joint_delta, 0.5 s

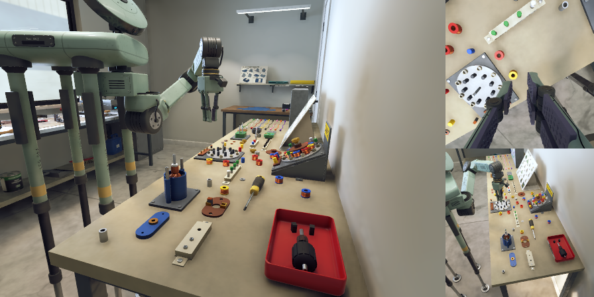R joints -65 112 50 128 47 103 -23, 492 -46 204, 0 -1 -100, -80 -60 0, 21. Torso joints 617. Base. Camera 509 -975 331, 3 96 -26, 100 -3 1

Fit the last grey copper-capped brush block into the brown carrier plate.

R301506495493495506256500 T499 B500500500
